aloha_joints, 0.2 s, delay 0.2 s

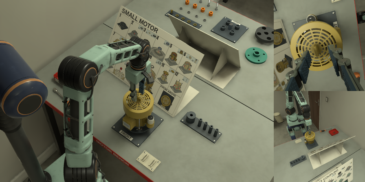R joints -44 17 -31 106 10 59 94, 454 135 257, 0 0 -100, -100 -8 0, 41. Torso joints 428. Base. Camera -235 -498 1458, 45 42 -78, 69 -72 1
[-0.772, 0.304, -0.547, 1.854, 0.179, 1.030, 1.648, 0.30, 0.428, 0.000, 0.000, 0.000]

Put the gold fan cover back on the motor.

[-0.826, 0.157, -0.560, 1.909, 0.089, 1.098, 1.731, 0.73, 0.428, 0.000, 0.000, 0.000]
